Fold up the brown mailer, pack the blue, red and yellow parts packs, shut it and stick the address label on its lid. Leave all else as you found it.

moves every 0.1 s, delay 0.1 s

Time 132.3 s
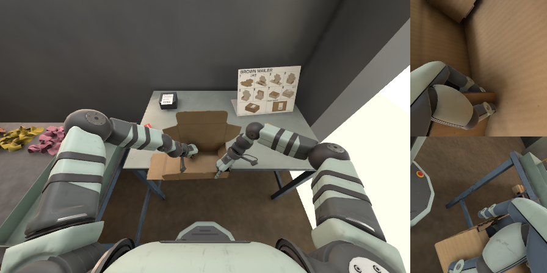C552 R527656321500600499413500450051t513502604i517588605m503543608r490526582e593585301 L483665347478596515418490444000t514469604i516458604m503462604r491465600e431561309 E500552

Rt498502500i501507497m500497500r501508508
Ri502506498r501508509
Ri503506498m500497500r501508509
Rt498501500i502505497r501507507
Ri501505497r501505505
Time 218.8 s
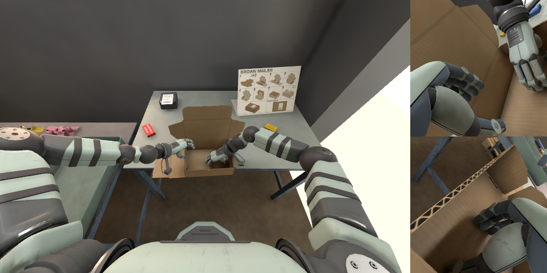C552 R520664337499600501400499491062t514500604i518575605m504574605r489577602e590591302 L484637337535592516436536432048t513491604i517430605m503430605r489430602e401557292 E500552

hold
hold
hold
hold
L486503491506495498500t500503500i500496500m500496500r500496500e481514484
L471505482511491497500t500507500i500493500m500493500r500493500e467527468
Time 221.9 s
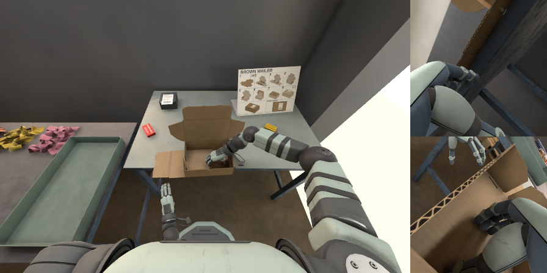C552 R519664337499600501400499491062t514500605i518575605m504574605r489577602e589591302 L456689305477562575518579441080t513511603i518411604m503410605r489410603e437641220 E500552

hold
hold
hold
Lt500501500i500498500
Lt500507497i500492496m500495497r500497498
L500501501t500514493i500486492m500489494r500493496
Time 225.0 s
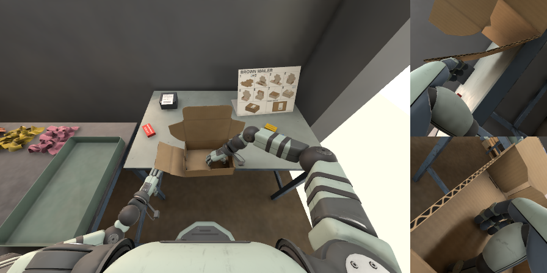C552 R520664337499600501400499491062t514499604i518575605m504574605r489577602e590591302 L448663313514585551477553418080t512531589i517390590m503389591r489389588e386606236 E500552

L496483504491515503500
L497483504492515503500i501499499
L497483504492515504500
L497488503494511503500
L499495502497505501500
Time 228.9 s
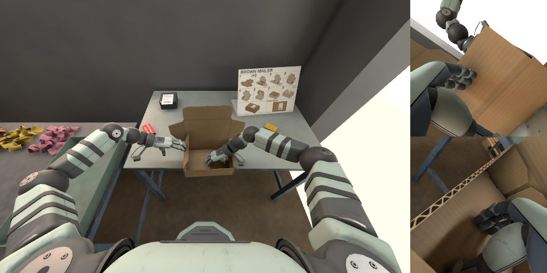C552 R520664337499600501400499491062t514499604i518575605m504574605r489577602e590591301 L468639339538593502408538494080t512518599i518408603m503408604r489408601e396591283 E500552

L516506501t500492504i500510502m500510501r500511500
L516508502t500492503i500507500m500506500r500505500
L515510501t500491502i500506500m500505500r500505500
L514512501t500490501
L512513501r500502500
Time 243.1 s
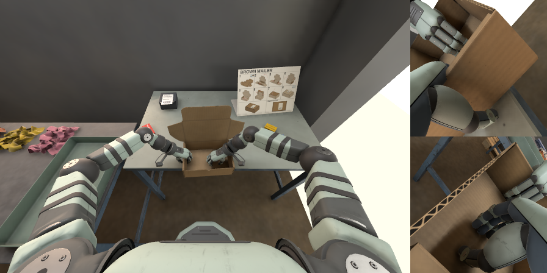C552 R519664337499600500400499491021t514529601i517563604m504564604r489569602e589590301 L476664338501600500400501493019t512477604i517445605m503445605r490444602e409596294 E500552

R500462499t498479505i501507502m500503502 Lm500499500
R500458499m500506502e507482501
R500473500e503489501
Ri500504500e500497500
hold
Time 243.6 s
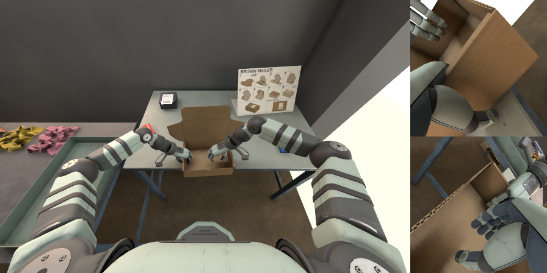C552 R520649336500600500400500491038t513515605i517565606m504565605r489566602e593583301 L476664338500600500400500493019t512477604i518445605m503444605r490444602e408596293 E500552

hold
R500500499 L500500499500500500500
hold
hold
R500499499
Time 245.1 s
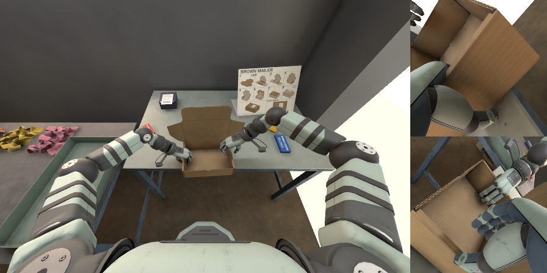C552 R537640340497600500400497494040t513513605i517565606m504566605r489566602e601577296 L476664338500600500400500493019t512477604i518445605m503444605r490444602e408596293 E500552

R503540500500500500500
R499542499 L499504498
R499532499
R499518499
R500508500
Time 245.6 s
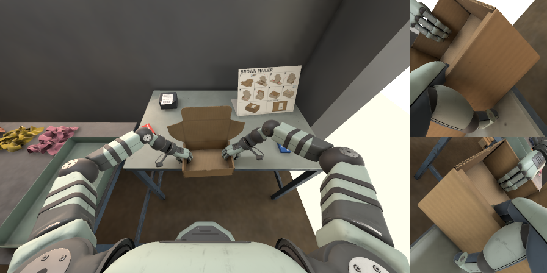C552 R539659341497600500400497494040t513513605i517565606m504566605r489566602e599584296 L477664338501600501400501493019t512477604i518445605m503444605r490444602e408596293 E500552

R500506499
R500506499
R499507499
Re496506501
R500502499
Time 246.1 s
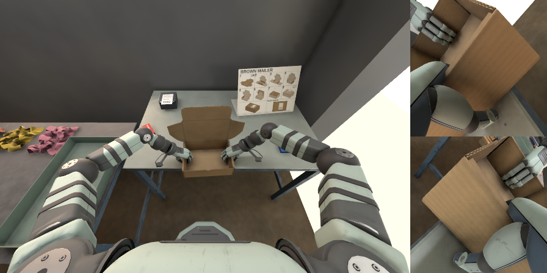C552 R539662341497600500400497494040t513513605i517565606m504566605r489566602e599586296 L477664338501600501400501493019t512477604i518445605m503444605r490444602e408596293 E500552

hold
hold
R501504499
R501506499 L499504499
R501507499 L499505499
R501509499
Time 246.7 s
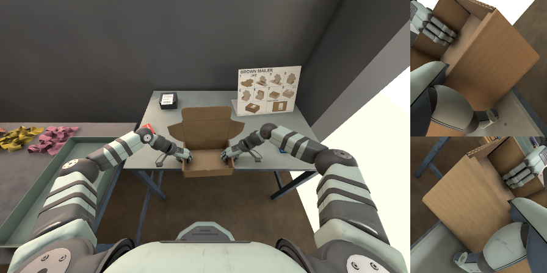C552 R539663341497600500400497494040t513513605i517565606m504566605r489566602e598588296 L477664338501600501400501493019t512477604i518445605m503444605r490444602e409596293 E500552

R502511499 L499506498
R502512498
hold
R503512498 L499506499
hold
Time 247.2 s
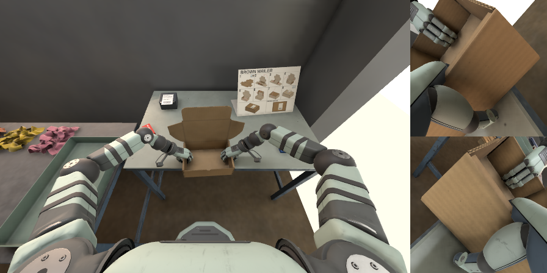C552 R538664342496600501400497494040t513513605i517565606m504566605r489566602e598588297 L477664339501600501400501493019t512477604i518445605m503444605r490444602e409596294 E500552

hold
hold
hold
hold
R504512498
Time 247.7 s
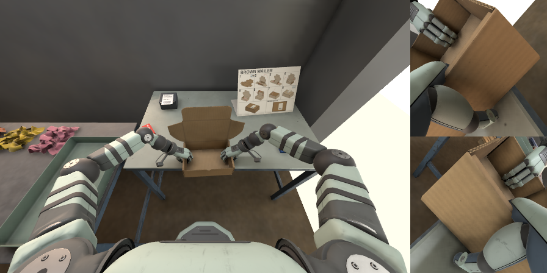C552 R538664342496600501400497494040t513513605i517565606m504566605r489566602e598588297 L477664339501600501400501493019t512477604i518445605m503444605r490444602e409596294 E500552

R504513498
R505515498
R505516498
hold
hold
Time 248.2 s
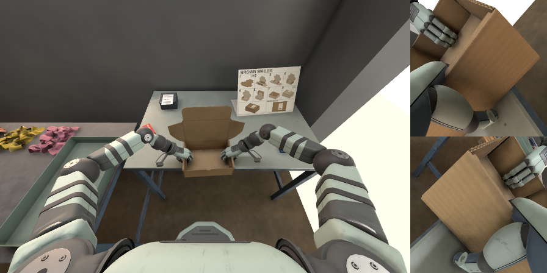C552 R538664343496600502400497493040t513513605i517565606m504566605r489566602e598588298 L477664339501600501400501493019t512477604i518445605m503444605r490444602e410596294 E500552

hold
R504511498t500506500i500496500m500496500r500496500 L500503498t500497500i500503500m500503500r500503500
R503506497498501498500t500507500i500495500m500495500r500495500 L501501498t500495500i500505500m500505500r500505500
R501502497t500507500i500495500m500495500r500495500 L502498498m500505500r500505500
R500498497499500498500t500506500i500494500m500495500r500494500 L502495498500501501500t500496500i500505500m500505500r500505500
R498494498t500505500i500494500m500495500r500494500 L502493498t500496500i500505500m500505500r500505500
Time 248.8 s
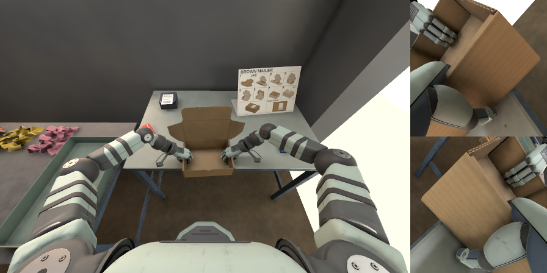C552 R538663341498600500400498494028t513520605i517560606m504561606r489561602e598587296 L477664337500600500400500493011t513472604i518449605m503449605r490449602e409595293 E500552

R497492498500500499500t500505500i500494500m500494500r500494500 L502492498500501500500t500496500i500506500m500505500r500505500
R497493498t500505500i500494500m500494500r500494500 Lt500499500i500501500m500501500r500506500
R499496498t500505500i500494500m500494500r500494500 L501497498t501494498i499503499m500501499
Rt500506500i500494500m500494500r500494500 Lt501488495i499505497m500502498r500502499
Rt500501500i500494500m500494500r500494500 Lt501484495i499508497m500503498r501504498
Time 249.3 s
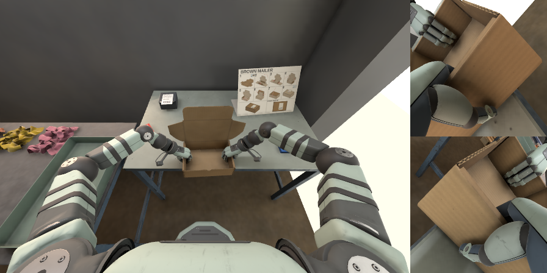C552 R538661340500600500400500494012t513527605i517551606m504552606r489552603e598586296 L478661337500600500400500494007t513472605i518453606m503452605r489454603e409594293 E500552

Ri500494499m500494499r500494500
Rt500500499i500493499m500494499r500494500 Lt501485495m500503499
Ri500499499m500494499r500495499 L500499498
R500499498t500508498i500498499m500500499r500495499 L500499497
Rt501515496i500497498m500500499r500498499
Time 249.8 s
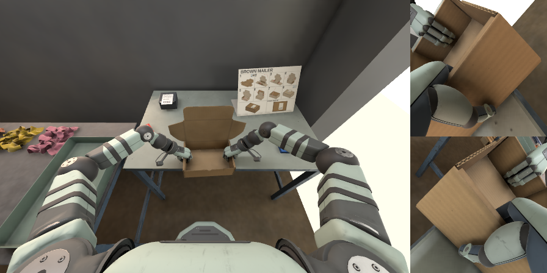C552 R537661340499600500400499494007t513525605i517545605m504544605r489544603e598586296 L478661337500600500400500494005t513470605i517453605m503453605r490453603e409594293 E500552

Rt502520494i500493497m500499498r501498499
Rt502518494i500492497r501496499
Rm500497498r501496498
R499500503500501500500i499492497m500497499 L500500504
R498500511r501495498 L499499514500501500500
R498499518500502500500r501496498 L498499521500502500500
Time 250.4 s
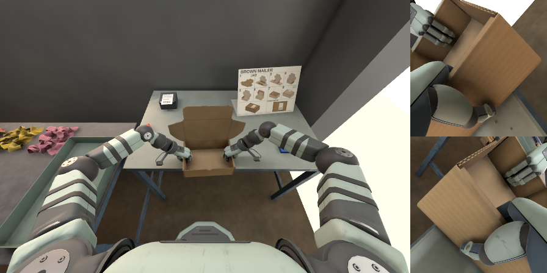C552 R537661342500600500400500494005t513528605i518545605m504546605r489545603e598586297 L478661338500600500400500494005t513471605i517453605m503453605r490453603e409594294 E500552

R497499520500502500500 L498499524e519497513
R497500519500502499500 L498499523500501500500
R498499519500502499500 L498498522500502500500
R498499519500502500500 L498499522501502500500
R498500518500502500500 L499499522501502500500
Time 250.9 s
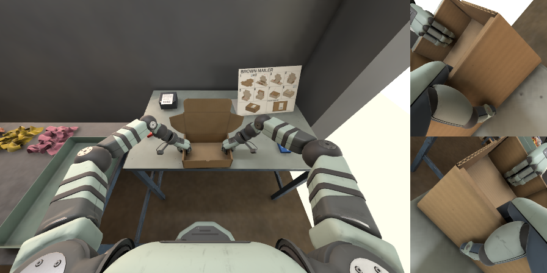C552 R536660352500600500400500498005t513528605i518545605m504545605r489545603e589584302 L476661351500600499400500498005t513471605i517453605m503453605r490454603e418591300 E500552

R497500519501502500500 L499499522500501500500
R497500519500502500500 L499499522500501500500
R498499514500502500500 L499499518
R499499506 L500498509501501500500
hold
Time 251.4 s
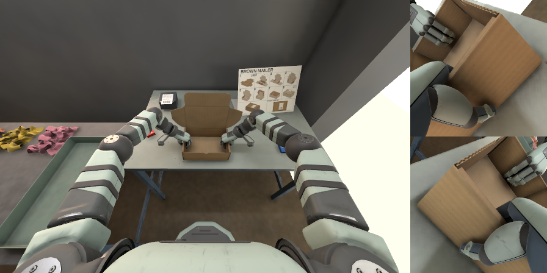C552 R535661362500600500400500501005t513527605i518544605m504545605r489545603e577583306 L476661362500600500400500501005t513471605i517454605m503453605r490454603e435586307 E500552

hold
hold
R499499498t501508498i500496499m500499500r500498499 L500498497t500493498i500503499m500502499r500502499
R499498498t499500500i500499500m500499500r500499500 Lt500501500i500501500m500501500r500501500e499498500
R499497498t500499500i500501500m500501500r500501500 L500497497i500499500m500499500r500499500
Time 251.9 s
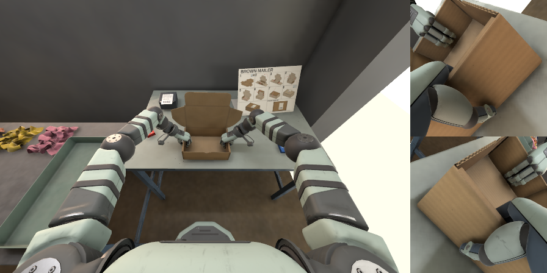C552 R535660362500600500400500501006t513527605i518545605m504545605r489545603e577583307 L476661362500600500400500501006t512472605i517454605m503453605r490454603e437585308 E500552

R500493498 L500494497
R501477498t500500499i500502500m500502500r500502500e503492501 L500476498t500500499i500498500m500498500r500498500e489484500
R501459498m500502500r500502500 L500458497m500498500r500498500
R500449497t500496500i500506500m500505500r500505500 L499449496t500504500i500495500m500495500r500495500
R500451497t500493500i500511500m500509500r501507499 L499451496t500508500i500491500m500492500r500493499
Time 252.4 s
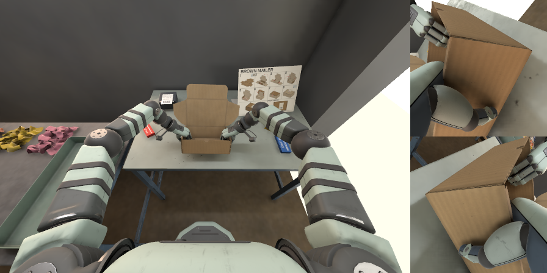C552 R535649362500600500400500501010t513525605i518547605m504548605r489547603e580579306 L476649362500600500400500501010t512474604i518451606m503451605r490451603e430578307 E500552

R500469498t500491500i500513500m500512500r501510499 L500469497t500510500i500489500m500489500r500489499
R500489498t500495499m500510500 Lt500506500r500490500
Rt500498500r500508500
L500500500i500498500r500497500
Rt500501500
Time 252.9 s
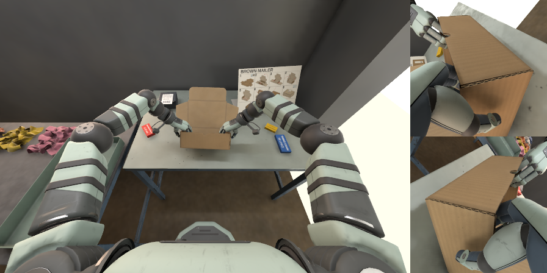C552 R535638362500600500400500501031t512517604i518560605m503561605r490559602e583572306 L476639362500600500400500501030t512483604i518440606m503439605r490439603e427571307 E500552

Rt500501500
L500499497
hold
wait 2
R501499498
hold
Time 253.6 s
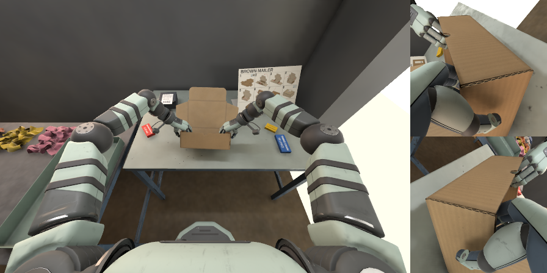C552 R535638362500600500400500501031t513518605i518561605m503561605r490561602e583572306 L475639362500600500400500501031t512483605i518439606m503439605r490438602e427571307 E500552

hold
hold
Rt500504500i500496500m500497500r500497500 Lt500496500i500504500m500503500r500504500
Rt500506500i500495500m500496500r500496500 Lt500494500i500506500m500505500r500505500
Ri500495500m500496500r500496500 Li500506500r500505500
Rt500505500i500495500m500496500r500496500 Lt500495500i500506500m500505500r500505500
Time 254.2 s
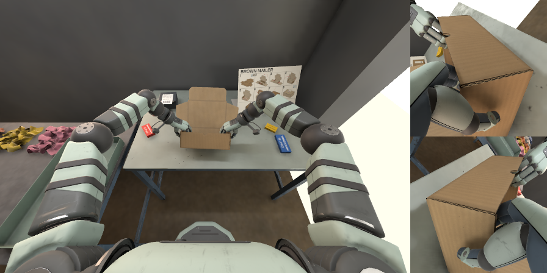C552 R536638362500600500400500501023t513522605i518557605m503558605r490558602e583572306 L476639362500600500400500501023t512479605i518443606m503443605r490442602e427571307 E500552

Rt500504500i500495500m500496500r500496500 Lt500496500i500506500m500505500r500505500
Rt500504500i500495500m500496500r500496500 Lt500496500i500506500m500505500r500505500
Rt500505500i500495500m500496500r500496500 Lt500496500i500506500m500505500r500505500
Rt500505500i500495500m500496500r500496500 Lt500500499i500507500m500505500r500505500
Rt500505500i500494500m500496500r500496500 Lt500501500i500507500m500505500r500505500
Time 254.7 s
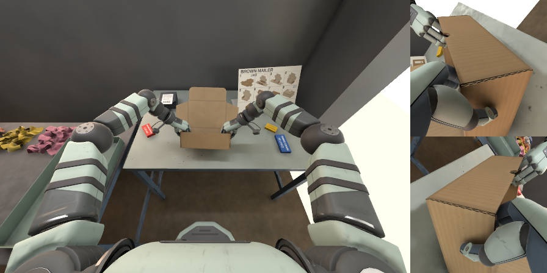C552 R536638362500600500400500501011t513528605i518550606m504552605r490552602e583571306 L475639362500600500400500501010t513474605i518452606m503450605r490449602e427571307 E500552

Rt500500499i500494500m500496501r500496500 Lm500505500r500505500
Ri500499499m500496500r500496500 Li500502499m500505500r500505500
Rm500495500r500496500 Lt500498500i500503499m500501500r500506500
Rm500494500r500495500 Lt501493498i500506498r500501499
Rt500503499i499494499m500499499r500495500 Lt501489497i499508497m501501498r500503499
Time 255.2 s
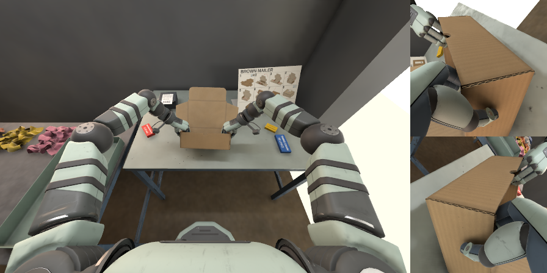C552 R535638362500600500400500501008t513527604i518548606m503547606r490547602e583572306 L476639362500600500400500501008t512475605i518455606m503454606r489455603e427571307 E500552

Rt501508498i499492498m500499498r500499499
Rt501510498i499492498m500499498r500498499 Lm500503499r501503499
Lr501504498
Rt500508498m500498499r500498499
Lr500503499
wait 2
R500503493 L499502493
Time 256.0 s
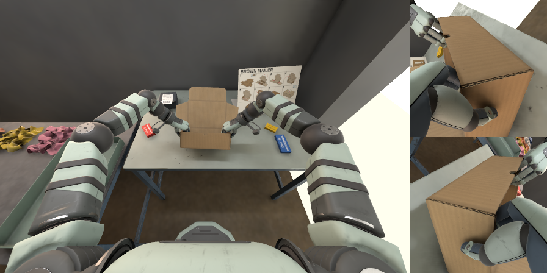C552 R535638362500600500400500501006t513529604i517547606m503547605r489546602e583571306 L476639362500600500400500501006t512474604i517456606m503455605r489455603e427571307 E500552

R500505487 L499505488
R500506484 L498507486
R500507485 L498508486
R500508486e508510495 L499509486
R500508486e507512495 L499510487
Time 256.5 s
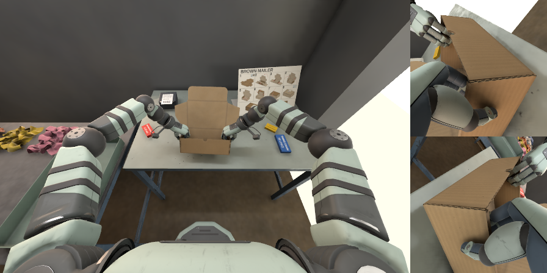C552 R535641356500600500400500501006t512529604i517547606m503547605r489546602e588574304 L475642357500600500400500501006t512474604i517456606m503455605r489455603e421574305 E500552

R500509486 L498510488
R500509487500500500500 L499510488i500507498m501501499r501504498e495512497
R500509487i500492497m500499500r500499500 L499511488e495512496
R500510488 L499512489
R500510489 L499512490
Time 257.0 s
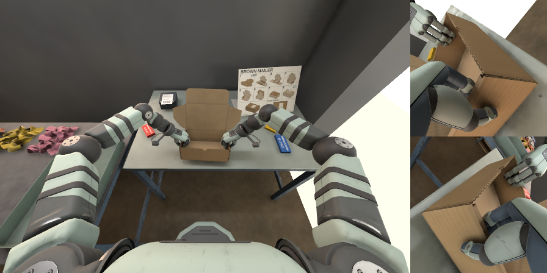C552 R535646350500600500400500501006t512529604i518547606m503547605r489546602e593579300 L475647351500600500400500501006t512474604i518457606m504455605r489456602e416579302 E500552

R500511489 L498513490r501502499
R500511490 L498513491
R500511491 L499512492
R501507494 L499508495
hold
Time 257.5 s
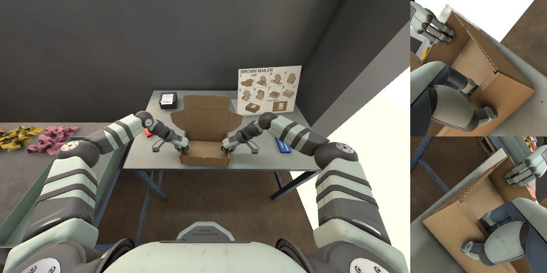C552 R534652346500600500400500501006t513529604i518547606m503547605r489546602e596583298 L475654347500600500400500501006t513474604i518457606m504455604r490455602e414582300 E500552

R501500498
hold
R501500499
R501500503 L500501502500499501500
R501501508500499500500 L500502506
R501502511500498500500 L499502508500498500500
R501501512500498500500 L499502508
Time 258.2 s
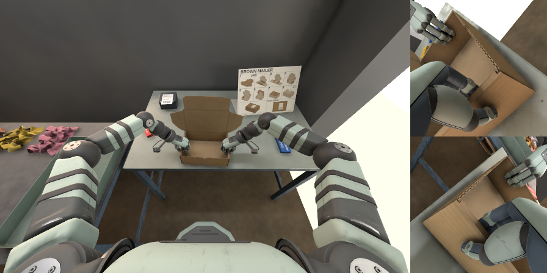C552 R535652348500600500400500500006t513529604i518547606m503547605r489546602e595583299 L475654349500600500400500500006t513474604i518457606m504455604r490455602e415583301 E500552

R500500512500498500500 L499501508499498500500
R500500511500498500500 L500501508500498500500
R501501511 L500501508500498500500
R501501511500499499500i499491497m500499500r501498499 L500501507500498500500
L500502504
